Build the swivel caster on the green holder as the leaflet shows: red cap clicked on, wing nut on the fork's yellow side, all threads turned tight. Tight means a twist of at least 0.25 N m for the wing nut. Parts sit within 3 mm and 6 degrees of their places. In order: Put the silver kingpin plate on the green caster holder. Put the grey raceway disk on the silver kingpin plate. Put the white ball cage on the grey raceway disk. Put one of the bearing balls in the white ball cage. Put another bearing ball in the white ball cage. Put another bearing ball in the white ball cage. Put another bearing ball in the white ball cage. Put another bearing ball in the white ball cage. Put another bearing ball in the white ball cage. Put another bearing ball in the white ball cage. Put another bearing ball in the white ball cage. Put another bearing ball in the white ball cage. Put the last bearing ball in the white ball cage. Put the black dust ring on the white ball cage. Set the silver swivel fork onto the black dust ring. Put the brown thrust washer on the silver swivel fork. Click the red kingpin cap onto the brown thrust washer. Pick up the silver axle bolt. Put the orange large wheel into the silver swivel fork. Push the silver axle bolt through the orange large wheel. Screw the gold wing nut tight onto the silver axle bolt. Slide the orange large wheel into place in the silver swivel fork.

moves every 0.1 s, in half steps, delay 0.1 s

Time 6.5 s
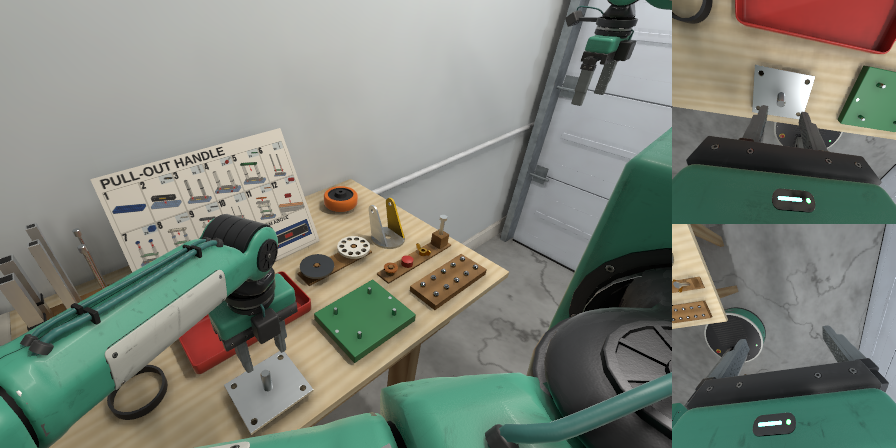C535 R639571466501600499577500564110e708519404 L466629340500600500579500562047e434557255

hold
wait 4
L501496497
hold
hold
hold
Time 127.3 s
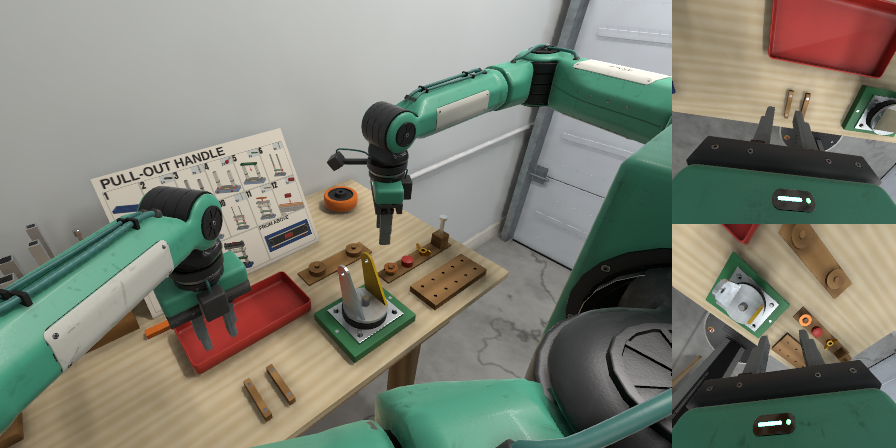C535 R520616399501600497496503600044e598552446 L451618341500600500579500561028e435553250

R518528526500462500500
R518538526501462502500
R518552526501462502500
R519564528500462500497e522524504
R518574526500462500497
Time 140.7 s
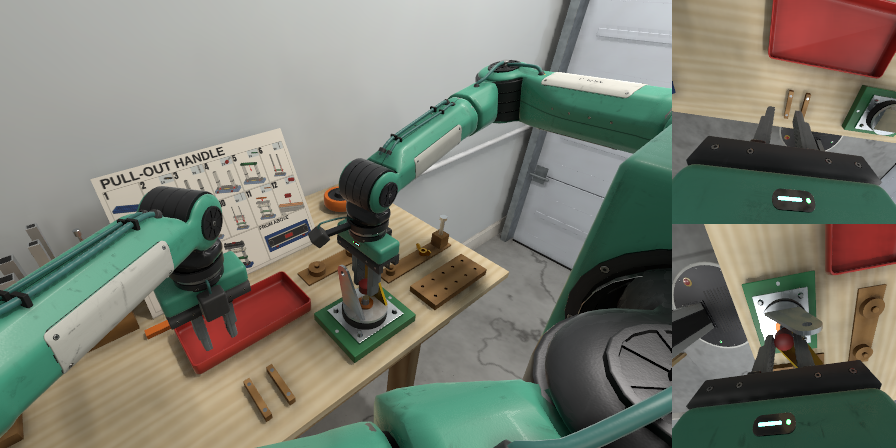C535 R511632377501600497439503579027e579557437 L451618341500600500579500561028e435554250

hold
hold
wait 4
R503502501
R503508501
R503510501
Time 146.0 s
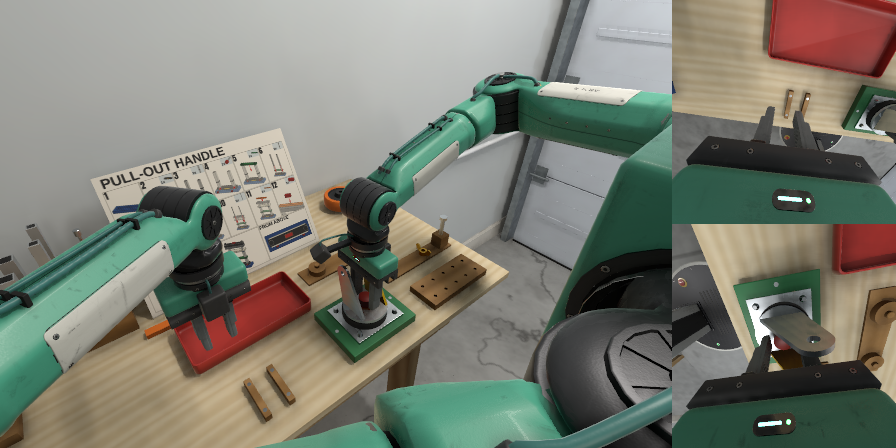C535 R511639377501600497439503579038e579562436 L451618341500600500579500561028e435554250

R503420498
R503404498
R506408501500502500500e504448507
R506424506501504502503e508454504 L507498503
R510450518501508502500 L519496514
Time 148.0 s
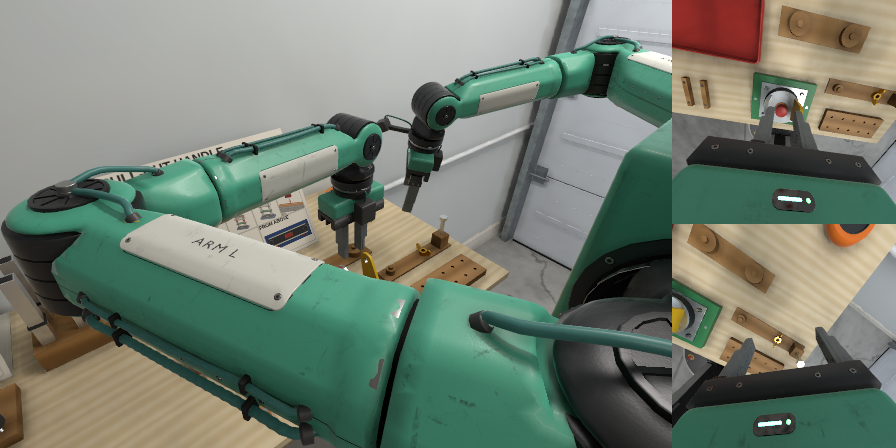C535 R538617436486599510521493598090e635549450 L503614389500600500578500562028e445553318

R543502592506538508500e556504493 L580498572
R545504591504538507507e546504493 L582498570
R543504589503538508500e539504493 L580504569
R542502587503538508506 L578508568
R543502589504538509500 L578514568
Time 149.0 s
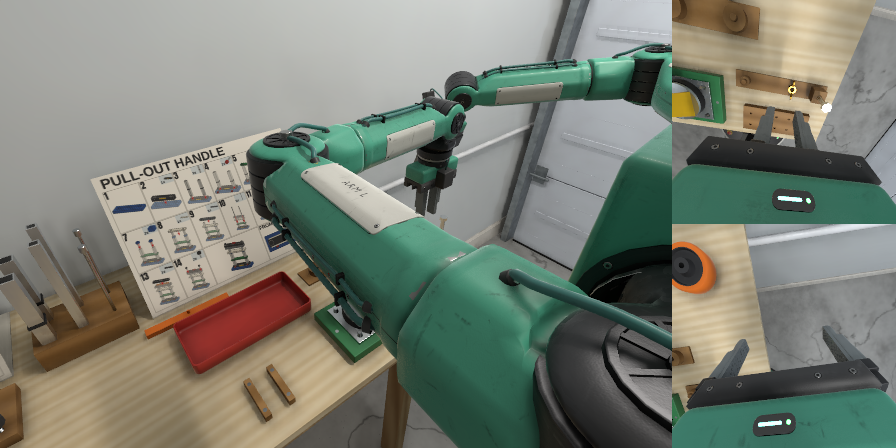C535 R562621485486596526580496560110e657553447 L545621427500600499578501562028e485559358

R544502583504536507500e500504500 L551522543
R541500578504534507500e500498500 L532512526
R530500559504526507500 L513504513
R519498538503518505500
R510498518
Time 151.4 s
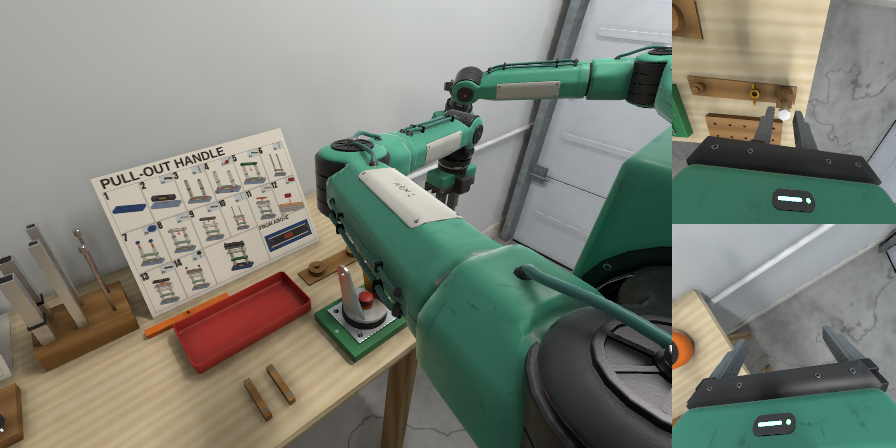C535 R573622509490594534596500529110e659554446 L558632438500600500583501555028e503565365

L499498496500502500500
L499498496500502500472
hold
hold
L501498497
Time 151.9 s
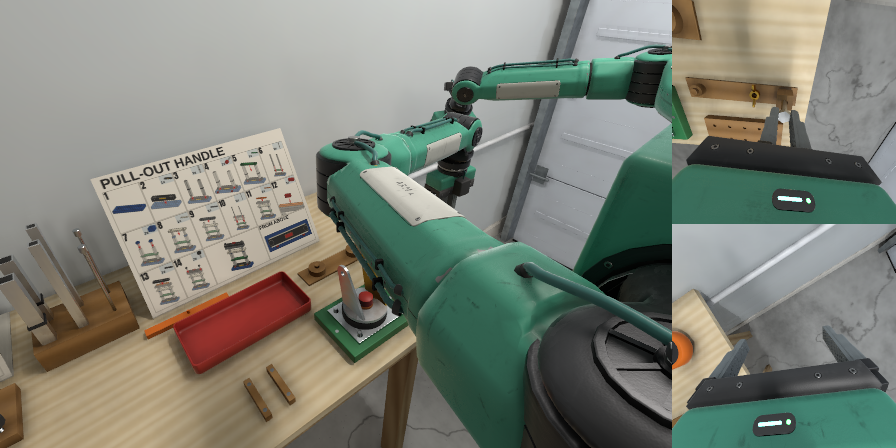C535 R573622509490594534596500529110e658554446 L558632438499600500584501555016e503565365

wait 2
L501476497
R498496497 L501452497
R482500491 L499424498
R461504485 L498410497
R432510478 L496420493501498497500e490456500
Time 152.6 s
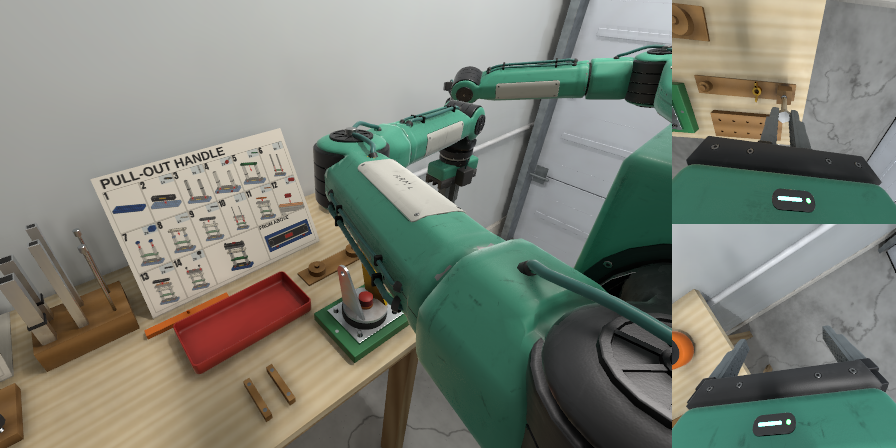C535 R572622508489594534596500529110e658554446 L558623438499600500584501555016e502561365

R412514473 L492444488498496494500e485472496
R399516469 L482468481498492489500
R398516467 L474486469498488482500
R397518466 L464496457496482476500
R394516465e401510504 L455496448494478470500
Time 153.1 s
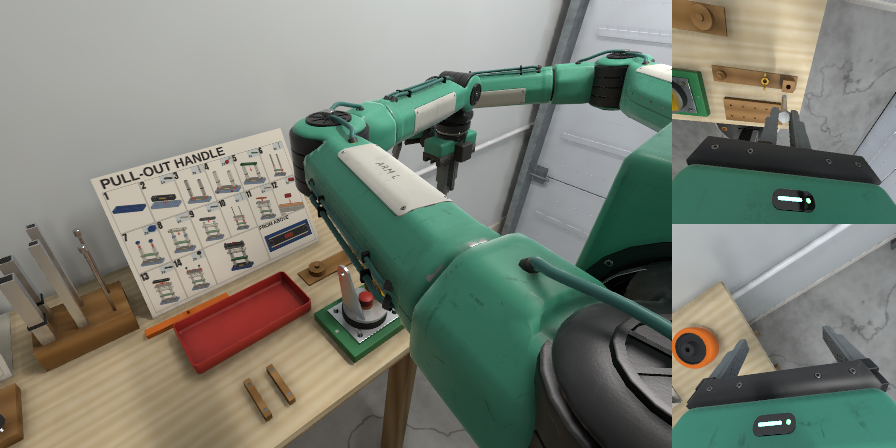C535 R547627501490594533596500529110e634557450 L554610434509600499579493561016e489558360

R397516466 L451496446493476468500
R398514467 L451496446493476468500e414538437
R400516466 L452494448493478468500
R399516469 L452494448495478467500
R401518468 L450496447495476467500
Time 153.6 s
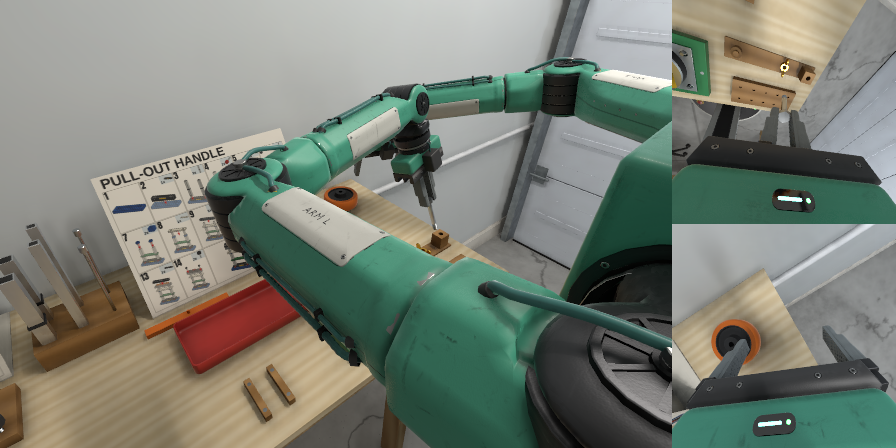C535 R522632494490594533596500529110e614559449 L542610422535594499562478575016e470566347

R407514469 L450494447495476467500
R427510474 L451494449493478468500
R452506482e444508478 L451494449494478470500
R479502490e468500488 L452492450494476470500
L452492450495476467500
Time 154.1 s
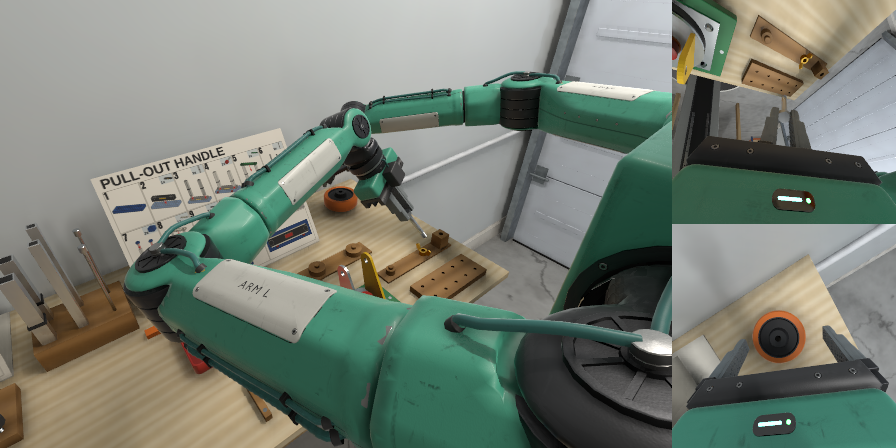C535 R501637488490594533596500529110e593563443 L529609408560580505537467587016e453578325

L449492450495478467500
L450492452495478467500e472534405
L449492453495476467500e477530405
L449492453495478467500
R502498499 L449492453493478468500
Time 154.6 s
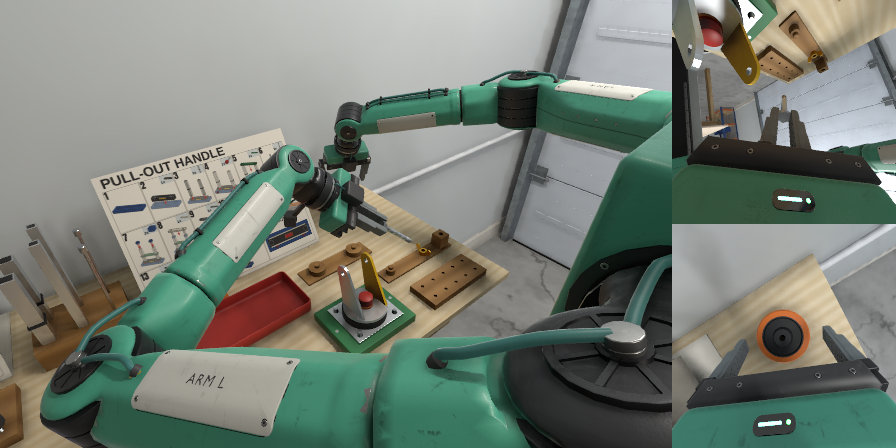C535 R500637488490594533596500529110e592563443 L514607394579558519503465594016e443590293

L449492453494478470500
L449492453496476469500
L449492453495476467500
L447492454495478467500
L445492455495478467500
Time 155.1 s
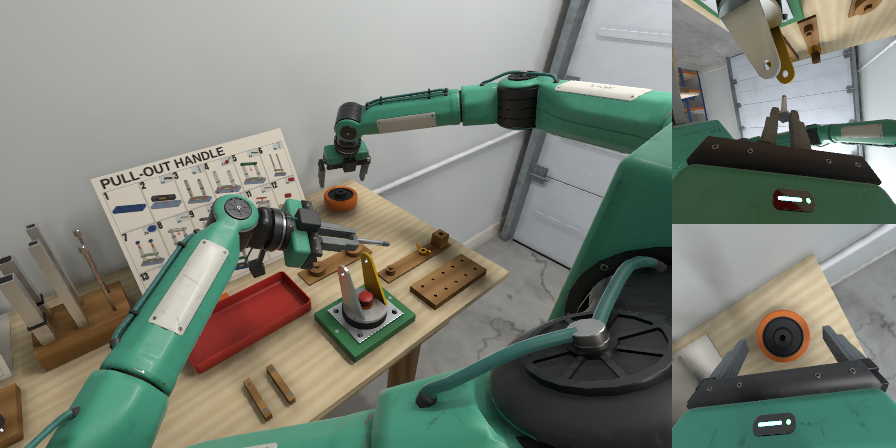C535 R500637488490594533596500529110e592563443 L501606383587537533476472593016e443594273

L445492455495478467500e507502418
L445492455496478469500
L444494453494478470500
L448500455494478470500e522512429
L454512461496480473500e532530444
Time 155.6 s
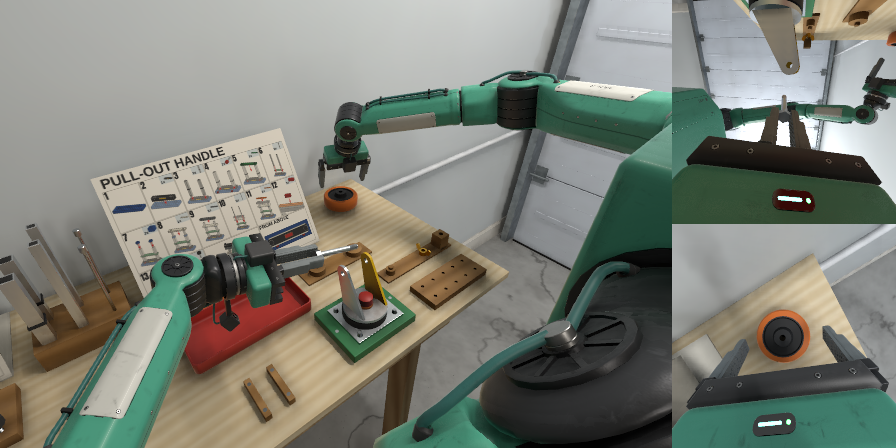C535 R500637488490594533596500529110e592563443 L486604371585514550452486586016e445595250

L464528469497484478500e541548460
L473552477499488484500e548564477
L483570485499492488500e548568492
L493568493498496494500e541560504
L499550498e527540511
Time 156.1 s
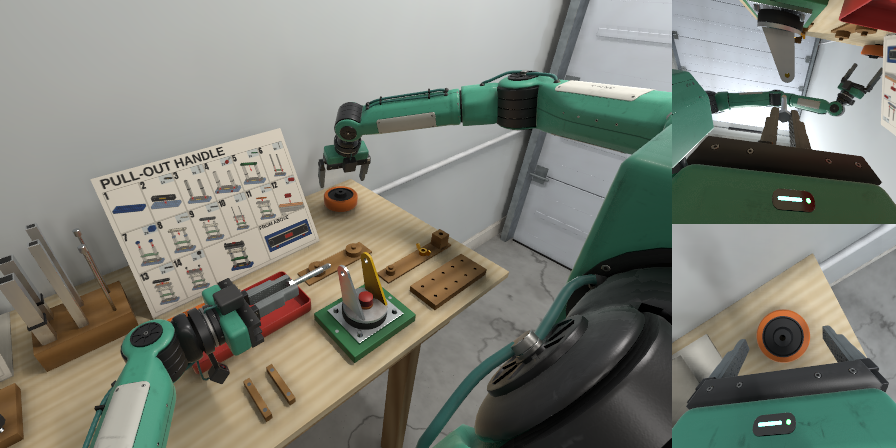C535 R500637488490594533596500529110e592563443 L476616363579499562438499579016e458609239

L503526501
hold
hold
hold
hold
hold
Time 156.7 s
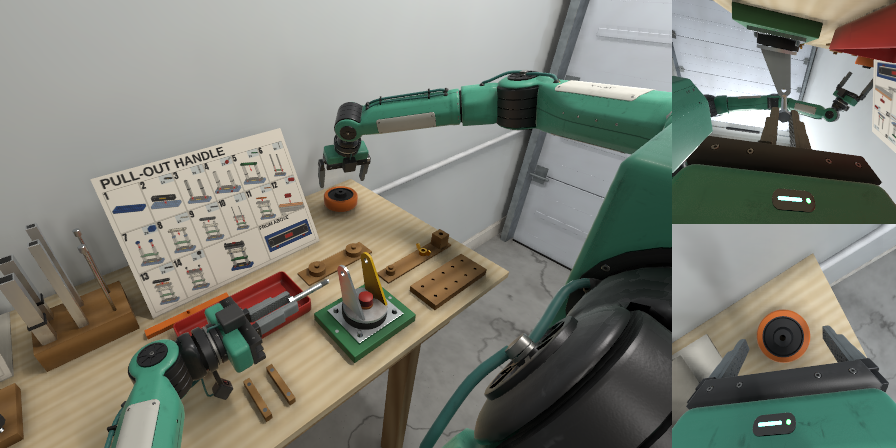C535 R500637488490594533596500529110e592563443 L476622363579500562438499579016e459612240

R506498501 L504498499
hold
hold
hold
R499516498
R496536498
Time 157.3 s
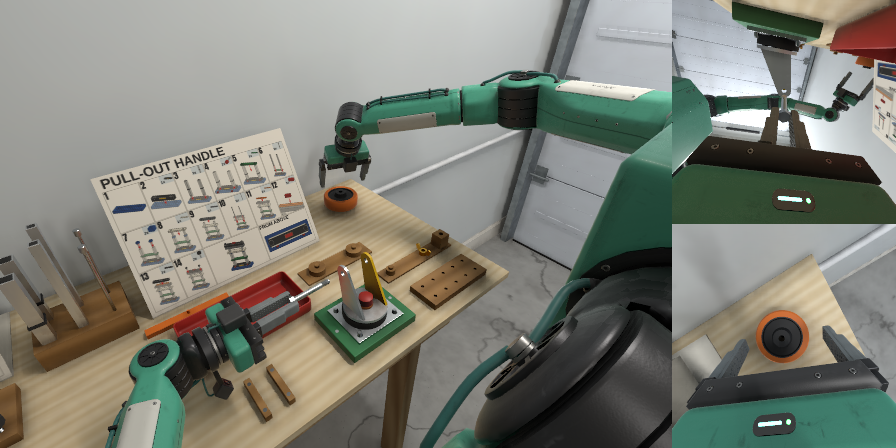C535 R500637488490594533596500529110e592563443 L476622363579500562438499579016e459612240

R497552499
R498554501
R502552499 L503496501
R502540499
R502522499
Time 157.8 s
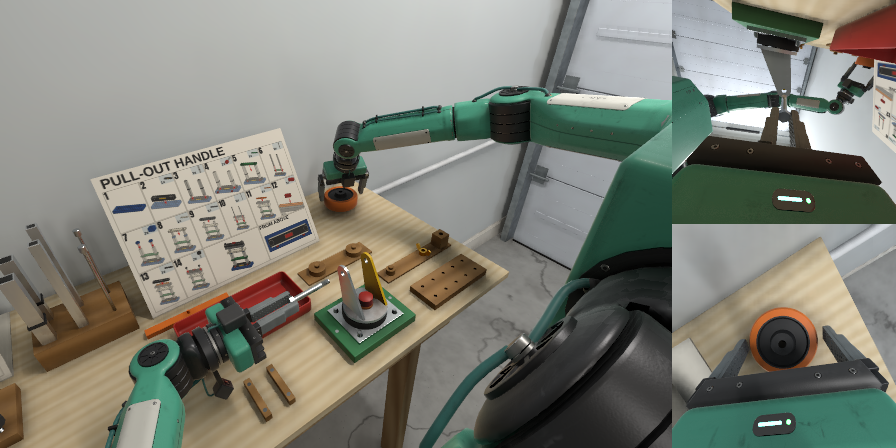C535 R499649488490594533596500529110e589570440 L476622363579500562438499579016e459612240

hold
R503498498
R503498498500500500460
R504498499500500500460
R502498499500500500460
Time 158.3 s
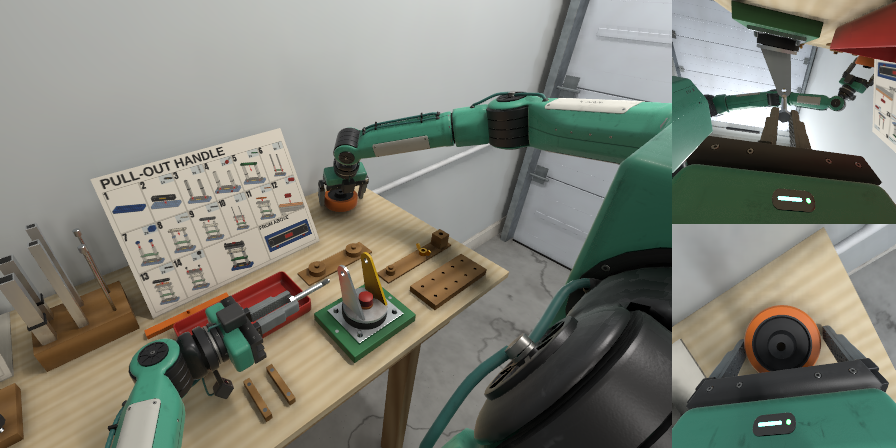C535 R499652488490594533596500529099e588572440 L476621363579500562438499579016e459612240

R503498501500500500490
R502498499500500500490
R502498499500500500490
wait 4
R503478498
R503458498
R504448495498502501500e507474507
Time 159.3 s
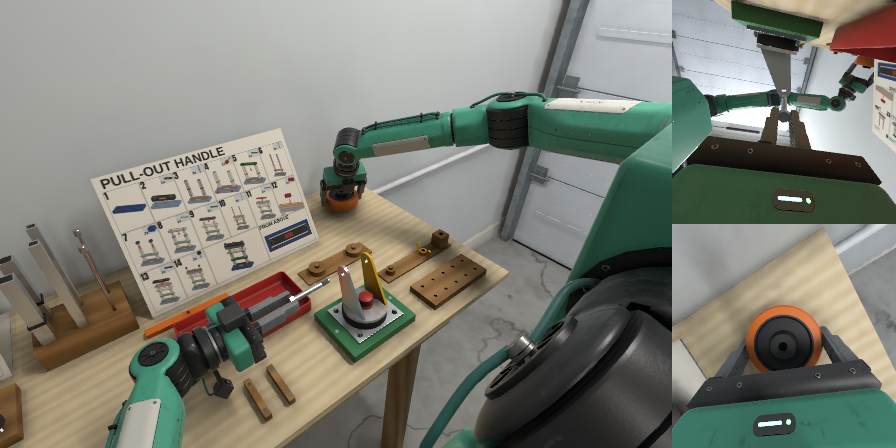C535 R499650488490594533596500529099e589570440 L476622363579500562438499579016e459612240

R504456488497504502500e504476507
R505466472489508505500e510484508
R507474454480510506500e513492508
R509476436474514508500
R510476426471518510500
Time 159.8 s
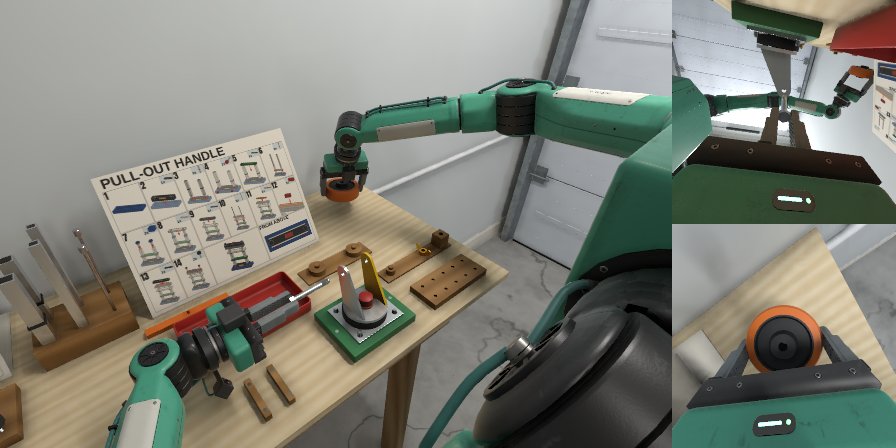C535 R500641480489596524597506523099e594566443 L476621363579500562438499579016e459612240

R508474420466520511500
R508472420465520509500
R505472419466520511500
R507470421466520511500e526506506
R508470420466520511500e526508506
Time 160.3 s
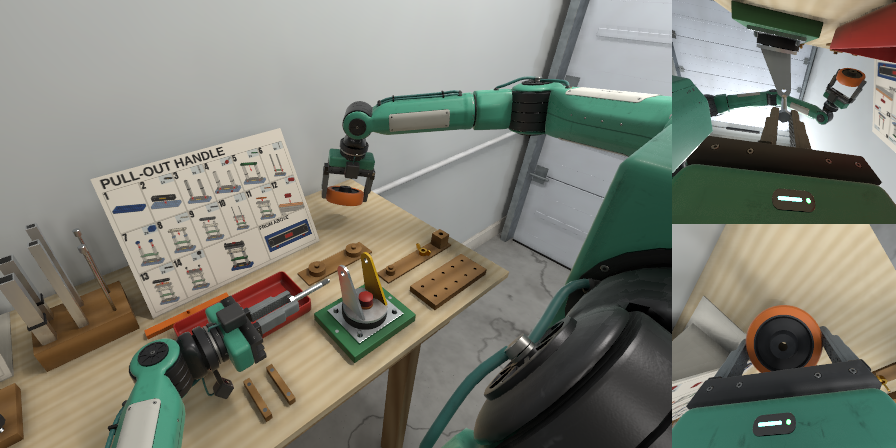C535 R501634460481598498598519501099e603568446 L476622363579500562438499579016e459612240

R507470421466520511500e528512505
R507472418466520511500
R505468419466518511500
R507468421466518511500 L502498499
R505468419466520511500
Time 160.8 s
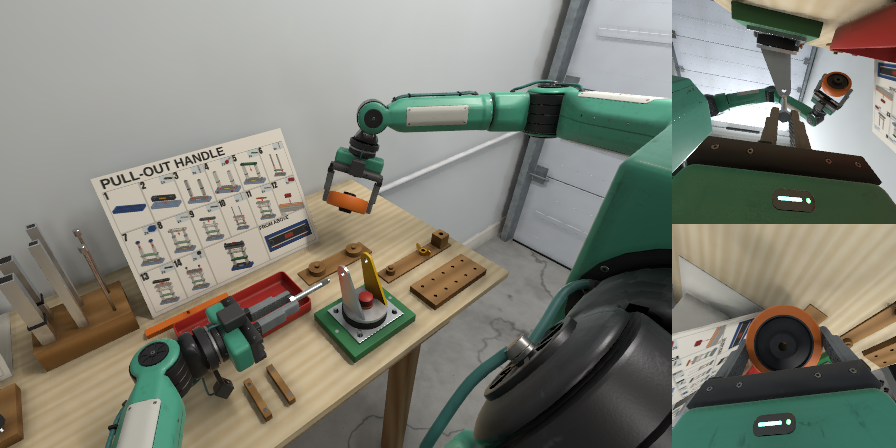C535 R502626439470592474594524477099e612572447 L476621363579500562438499579016e459612240

R505466422466520511500
R505466422466520511500e530522499
R506466423466520511500e530520499
R505466422466520511500e529522497
R505466422466520511500e528526495
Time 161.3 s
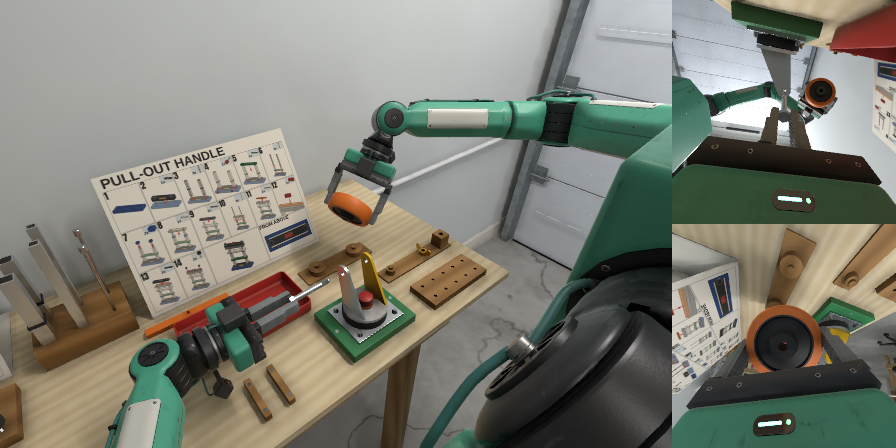C535 R503619421457579457587522455099e619576447 L476622363579500562438499579016e459612240

R504466425466518511500e527528494
R506466423466518511500e529530493
R504464425466520511500e526528492
R506464423466520511500e526528492
R507464428467520512500e523526492
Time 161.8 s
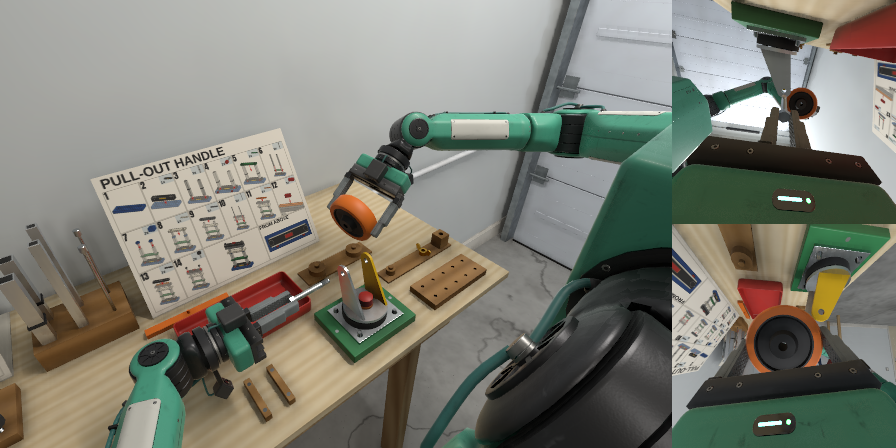C535 R504610400442560445575512435099e626582446 L476622363579500562438499579016e459612240

R506466433469518511500
R505472439472516509500
R505486453478512507500
R503502469486508505500
R503528483492504503500
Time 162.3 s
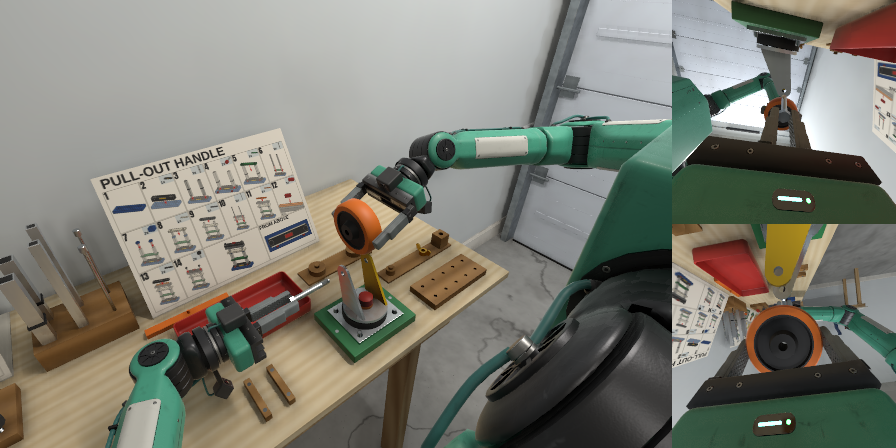C535 R505603384428540442563499422099e631588444 L476622363579500562438499579016e459612240

R503546493
R503552498
R502544499
R502526499
hold
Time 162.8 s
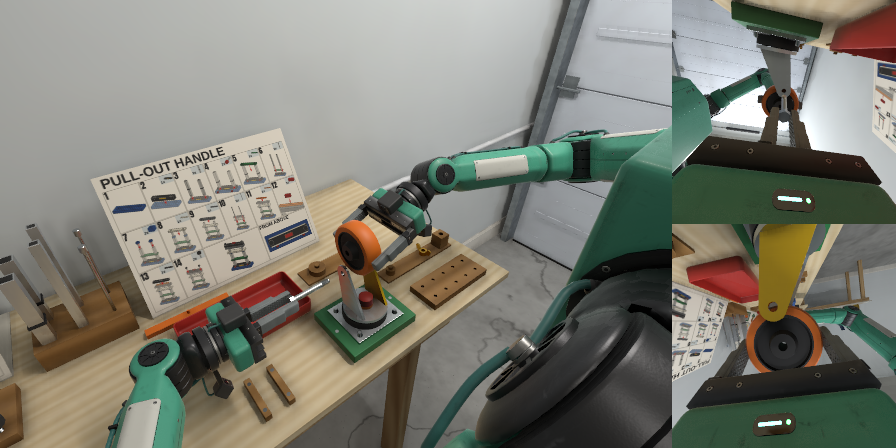C535 R505614382427537442561497421099e633596440 L476622363579500562438499579016e459612240

hold
hold
hold
R502496499498498501500 L504498499502500499500
R500498500 L508500502503498498500
R499500498499498503500 L511500502502498496500
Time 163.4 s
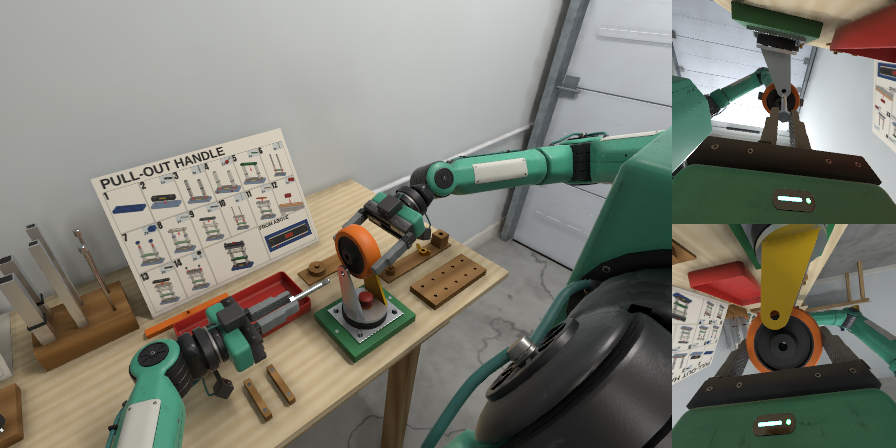C535 R505615382427537442561497421099e633596440 L476622363579499562438499579016e459612240

R499504498499498503500 L512498504
R502508499 L511498505
R503510501 L508498504
R503508501 L508498504
R502508499 L508498504
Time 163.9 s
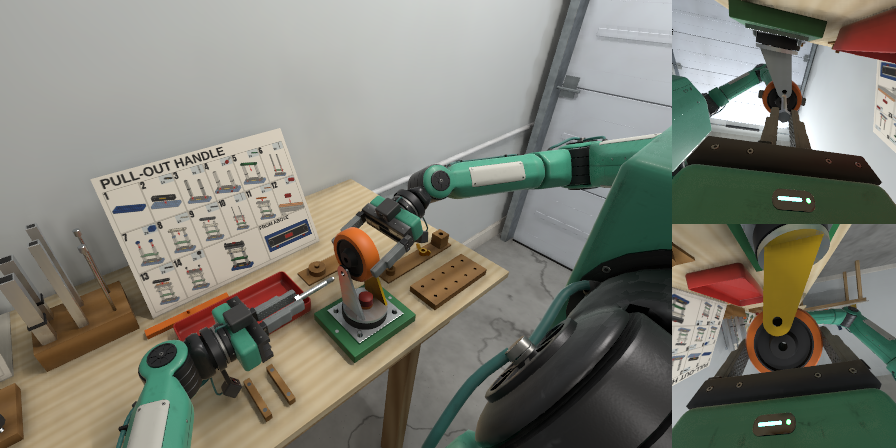C535 R504617382428536441562497422099e633598439 L478622364578497562438500578016e461614241

R502508499 L508498504
R502508499 L508498504
R502508499 L508498502
R503510498 L506498501
R504510499
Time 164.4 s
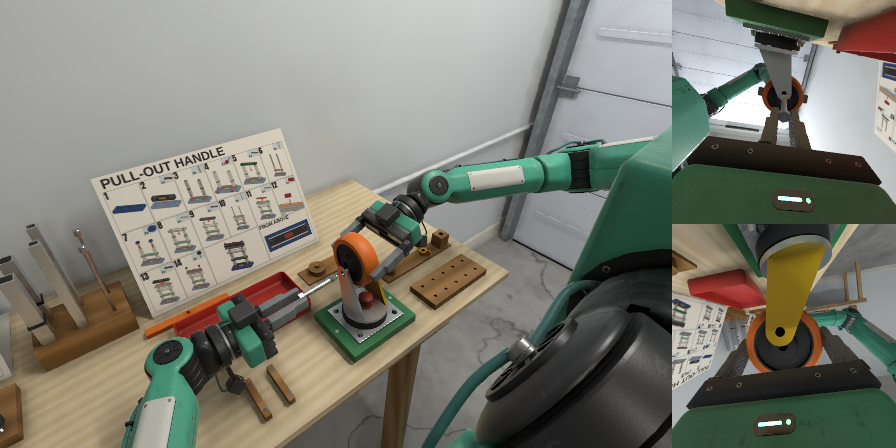C535 R504620382428536441562498422099e633600438 L480622365578497562438500578016e461614242

R503508501
R501508502
R502508499
R502508499
hold
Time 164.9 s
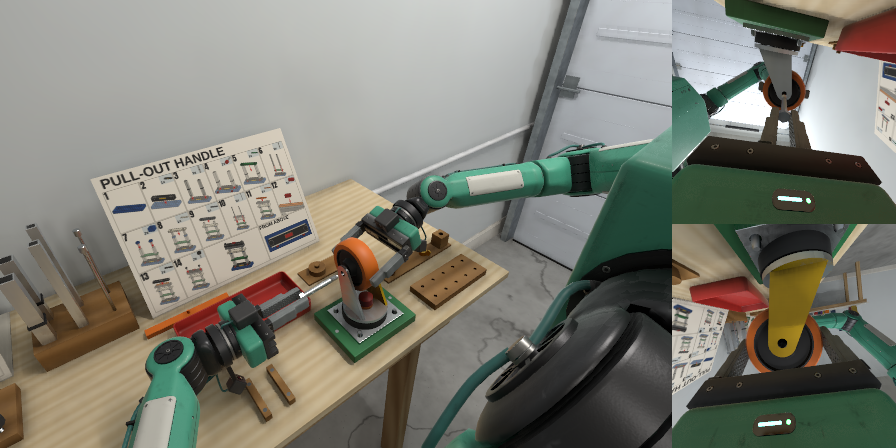C535 R504623382428536441562497422099e633601437 L480622365578497562438500578016e461614242

R503500498
hold
hold
hold
L504496499
R501498497e495494503 L509494503
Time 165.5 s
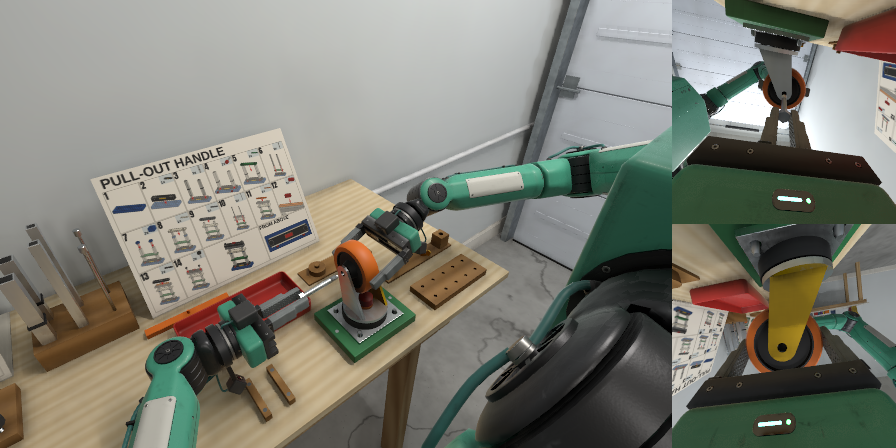C535 R504624382428536441562498422099e633602437 L480622365578497562438500578016e461614242

R501498497500500500500e495494503 L511494505
L512498507
L512500507
L511500505
L507500503501500502500
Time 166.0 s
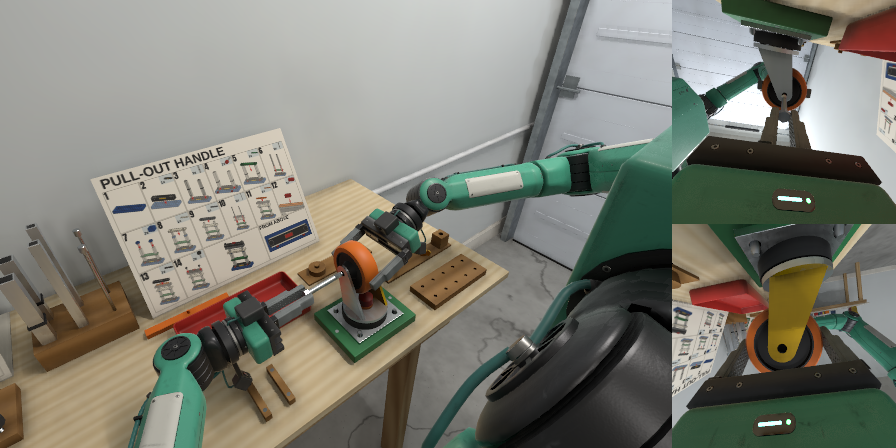C535 R504624382428536441562497422099e633601437 L482622367578497562438500578016e461615243

L507498503513498513500
L511496505531498525500
L513496505545500535500
L512498507555500542500
L511498505550500538500e519522514
